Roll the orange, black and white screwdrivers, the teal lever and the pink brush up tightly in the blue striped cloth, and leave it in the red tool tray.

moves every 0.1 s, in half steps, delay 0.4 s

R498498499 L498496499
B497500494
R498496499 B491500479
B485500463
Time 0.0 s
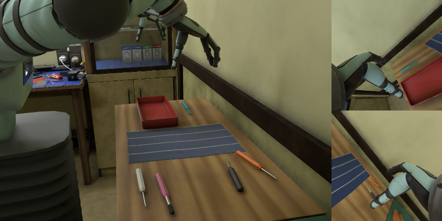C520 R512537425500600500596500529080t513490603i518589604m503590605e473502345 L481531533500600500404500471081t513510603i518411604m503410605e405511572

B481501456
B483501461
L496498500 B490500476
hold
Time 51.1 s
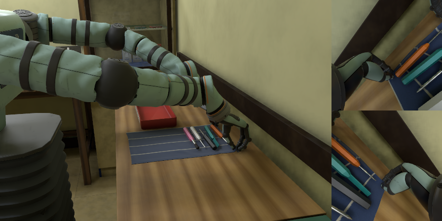C520 R542600440502600500599498515001t514536601i517548604m504550604e470537383 L535599486502600500401501485000t513469605i519458605m503458606e452527518

R496484500499500502500 L496486500499500502500t502484494
R492482498 L494482499
R492486498m500498500 L491486500
hold
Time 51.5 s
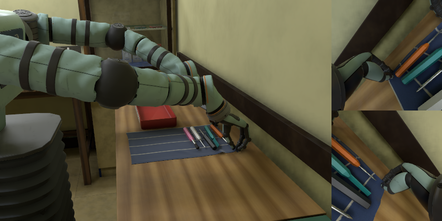C520 R542600440501600500599499515000t514536602i517548604m503549604e470536383 L535599486501600500401501485000t512467605i518458606m503458606e452527518

hold
hold
hold
hold
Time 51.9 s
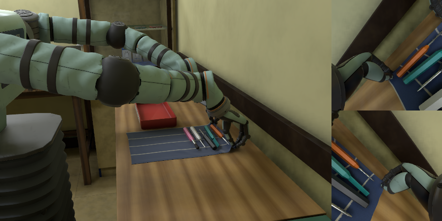C520 R542597440500600500599500515000t514536602i518548604m503547603e471535381 L535597486500600500401500485000t511467605i516458605m503459606e452525519

hold
hold
hold
L497496501
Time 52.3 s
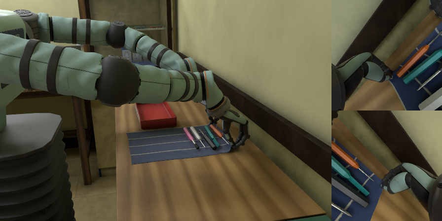C520 R542597440500600500599500515000t514536602i518548604m503546604e471535382 L535597486500600500401500485000t511467605i516458605m503459606e452525519

hold
R494492499e504492502 L493492501
R486482497 L485482499e502484505
R478474495t500506498 L477476497
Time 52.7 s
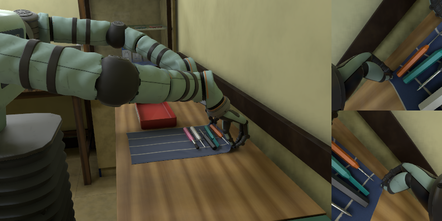C520 R542597440500600500599500515000t514536602i518548604m503546604e471535381 L534597486500600500401500485000t511467605i516458605m503459606e452525519

R473472495 L472472497
R469474495i500494498 L469472495
R469472495t500507498 L468472496
R469472495m500499500 L468474496
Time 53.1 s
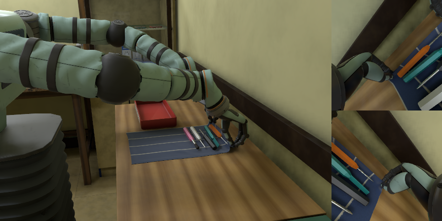C520 R541596440500600500599500515000t514536602i518548604m503546604e471533380 L533596486500600500401500485000t511467605i516458605m503459606e452523521

R469474495i499493498 L471472496
R471474496t500507497m500498500 L471472496
R471472496i499492497 L469474495
R469472495 L468472496
